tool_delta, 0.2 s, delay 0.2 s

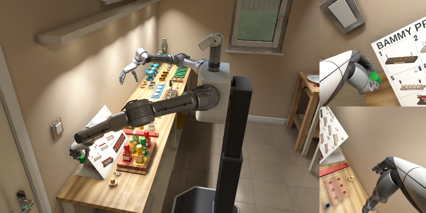R -236 751 1793, 0 100 0, -96 0 -28, 104, tips 9 -10 133, 25 112 135, 6 113 135, -11 113 131. L -425 886 1061, 0 99 14, 100 1 -8, 23, tips 15 -30 134, 26 -68 136, 7 -70 135, -11 -45 61. Base. Camera 1915, 0 48 88, 100 0 0

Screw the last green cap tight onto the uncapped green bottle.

R500500500500500500500r500500500 L503569423499500496485t504465486i497521492m499515493r500499499 B500500500
